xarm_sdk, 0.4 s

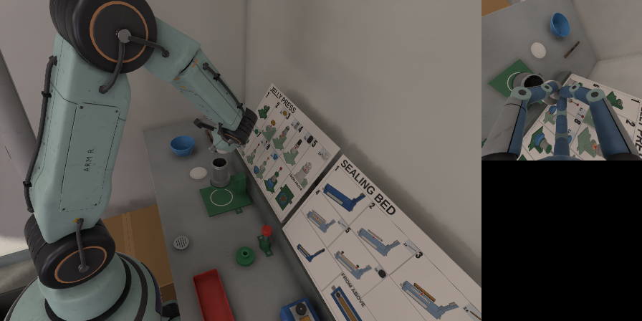R 407 251 1031, 16 69 -71, 93 14 35, 9, tips 0 -16 146, 4 3 141, -15 9 147. Base. Camera 104 -390 1571, 38 65 -66, 87 -49 1
arm.set_servo_cartesian([407.0, 250.9, 1031.0, 154.0, -38.1, 115.2])
arm.set_gripper_position(56)
arm.move_thumb(0.0, -15.8, 146.2)
arm.move_index(4.0, 2.8, 141.3)
arm.move_middle(-15.2, 8.6, 146.6)
base.move(0.0, 0.0, 0.0)

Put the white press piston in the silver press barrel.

arm.set_servo_cartesian([390.8, 251.0, 986.0, 153.9, -38.1, 115.1])
arm.set_gripper_position(0)
arm.move_thumb(1.0, -7.2, 142.3)
arm.move_index(4.6, 2.8, 141.5)
arm.move_middle(-7.6, -1.9, 141.7)
base.move(-0.2, 0.0, 0.0)
